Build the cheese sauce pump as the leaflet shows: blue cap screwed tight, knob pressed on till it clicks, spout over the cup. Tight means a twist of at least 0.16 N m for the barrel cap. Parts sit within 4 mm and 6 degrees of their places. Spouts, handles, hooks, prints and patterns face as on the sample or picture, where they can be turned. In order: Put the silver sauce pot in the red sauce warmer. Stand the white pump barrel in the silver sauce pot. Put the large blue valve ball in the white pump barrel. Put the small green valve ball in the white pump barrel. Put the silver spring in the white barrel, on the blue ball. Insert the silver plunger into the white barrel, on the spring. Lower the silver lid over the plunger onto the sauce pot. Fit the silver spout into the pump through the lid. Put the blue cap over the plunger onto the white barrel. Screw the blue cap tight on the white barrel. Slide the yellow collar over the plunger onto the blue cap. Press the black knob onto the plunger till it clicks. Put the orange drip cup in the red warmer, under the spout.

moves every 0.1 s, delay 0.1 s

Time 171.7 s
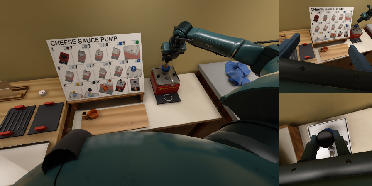C552 R539613398494591542599500515036e596558322 L405532264520540589597506476110e383582199 E475552

R500520500
R500522499
R500522499
hold
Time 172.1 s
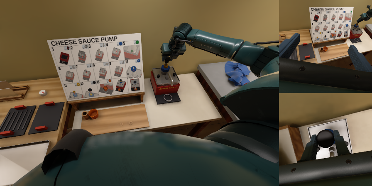C552 R539613399494590544599500515036e596558323 L405532265520540590597506476110e383583200 E475552

R501517499
R501511499
R500506499
R499502499
R499501499
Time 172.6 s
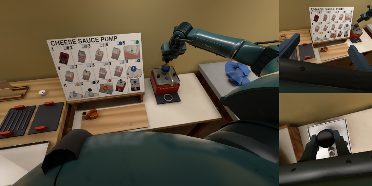C552 R539613398494590542599500515036e596558322 L405532264520540589597506476110e383582199 E475552

hold
hold
R499500500499500500526
R500498500
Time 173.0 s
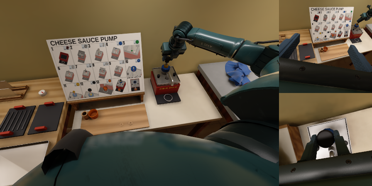C552 R539613397494591541599500515036e596558322 L405532264520540589597506476110e383582199 E475552

R500491500
R499483499500499501500
R495475495501496501500
R490471488502492501500
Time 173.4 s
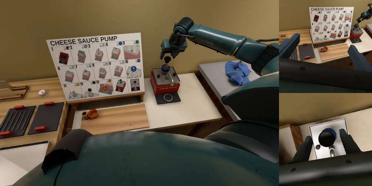C552 R539609397493591541599500516062e596557322 L405532264520540589597506476110e383582199 E475552

R481476477502490502500
R473488467502488502500
R468501460502487502500
R466509459503487502500
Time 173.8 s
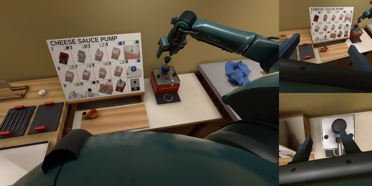C552 R530600386485589542595502531062e600554320 L405532264520540589597506476110e383582199 E475552

R466515459503487502500
R466518459502487502500
R466520461502487502500
R465521463503487503500e492510503
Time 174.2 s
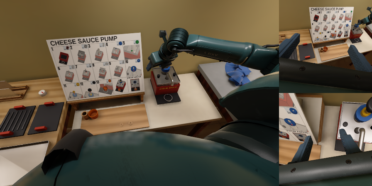C552 R516606369474587542588503548062e601557319 L405532264520540589597506476110e383582199 E475552

R463523464503486503500
R462523466502487502500
R460524468502487502500
R458524471502487502500
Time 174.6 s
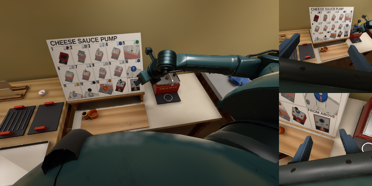C552 R500616354463585539577504564062e596563320 L405532264520540589597506476110e383582199 E475552

R457524475503487502500
R456525477503487502500
R456525479503487502500
R455526480502486503500e467520504
